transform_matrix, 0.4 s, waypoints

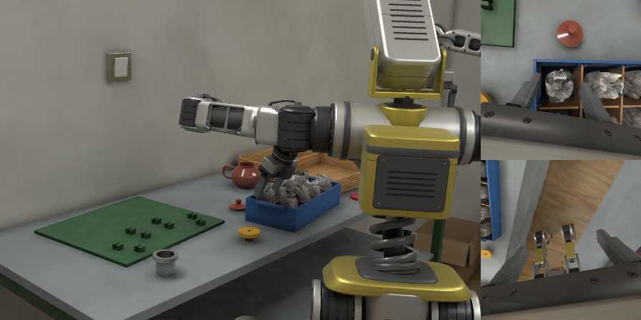R 384 -125 339, 0 0 -100, 0 -100 0, 110. L 415 291 87, 26 33 -91, 78 -62 0, 63. Base. Camera -1279 243 619, 96 7 -25, 8 -100 4
right matrix: 1.000 0.000 0.000 0.384 0.000 -1.000 0.000 -0.125 0.000 0.000 -1.000 0.339; gripper: 0.110
left matrix: 0.565 0.783 0.260 0.415 0.711 -0.622 0.329 0.291 0.420 -0.001 -0.908 0.087; gripper: 0.063
base: 0.000 0.000 0.000

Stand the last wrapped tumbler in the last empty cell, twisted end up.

left matrix: 0.564 0.783 0.260 0.415 0.712 -0.621 0.328 0.291 0.419 0.000 -0.908 0.104
